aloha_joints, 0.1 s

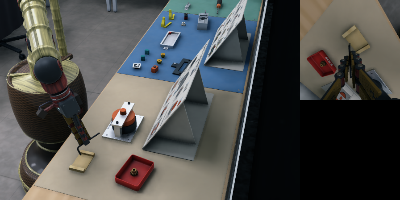R joints 40 17 27 69 17 57 -115, 610 -397 101, 28 7 -96, -89 40 -23, 4. Torso joints 22. Base. Camera 1268 -1045 933, -41 68 -60, 86 51 -2
[0.696, 0.301, 0.468, 1.211, 0.289, 0.999, -2.002, 0.03, 0.022, 0.000, 0.000, 0.000]

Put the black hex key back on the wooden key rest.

[0.730, 0.290, 0.508, 1.210, 0.345, 0.950, -2.490, 0.00, 0.022, 0.000, 0.000, 0.000]
